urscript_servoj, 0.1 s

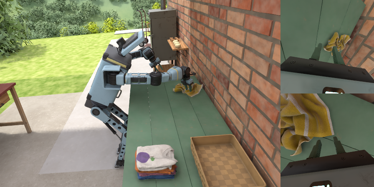R joints 114 7 -84 43 -99 76 3, 711 -81 854, 19 12 -97, 55 -84 1, 40. L joints 115 45 -73 132 65 -97 -7, 476 163 973, 51 -3 -86, 86 3 51, 36. Torso joints 367. Base. Camera 332 -1804 1717, -4 89 -45, 100 0 -9
servoj([1.9854, 0.1153, -1.4660, 0.7441, -1.7305, 1.3270, 0.0456]) # right
rq_move(162) # right
servoj([2.0031, 0.7886, -1.2768, 2.3098, 1.1415, -1.6977, -0.1200]) # left
rq_move(172) # left
set_torso([0.367])
set_base([0.000, 0.000, 0.0000])

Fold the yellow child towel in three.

servoj([1.9726, 0.0604, -1.4697, 0.6475, -1.7433, 1.2896, 0.0563]) # right
set_base([0.000, 0.000, -0.0001])
